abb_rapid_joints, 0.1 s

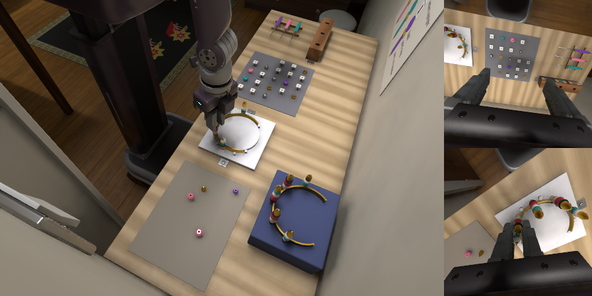R joints 0 16 84 72 0 8 20, 327 -187 859, 0 0 -100, 34 94 0, 19. L joints -10 23 3 134 1 20 9, 346 137 1061, 0 0 -100, 0 100 0, 94. Torso joints 831. Base. Camera 518 -566 1398, -22 49 -84, 90 44 3
T_ROB_R: MoveAbsJ [-0.4,15.6,84.0,72.3,-0.2,8.1,20.5], vmax, fine, tool0;
T_ROB_R: g_MoveTo 19.0;
T_ROB_L: MoveAbsJ [-10.2,23.3,2.5,134.0,0.8,20.2,9.4], vmax, fine, tool0;
T_ROB_L: g_MoveTo 94.0;
Set_torso [830.8];
Set_base [0.0,0.0,0.0];

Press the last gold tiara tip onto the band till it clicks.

T_ROB_R: MoveAbsJ [-0.5,15.6,84.0,72.4,-0.3,8.2,20.7], vmax, fine, tool0;
T_ROB_R: g_MoveTo 26.0;
T_ROB_L: MoveAbsJ [-10.2,23.3,2.6,134.1,0.8,20.1,9.4], vmax, fine, tool0;
Set_base [0.0,-0.3,0.0];
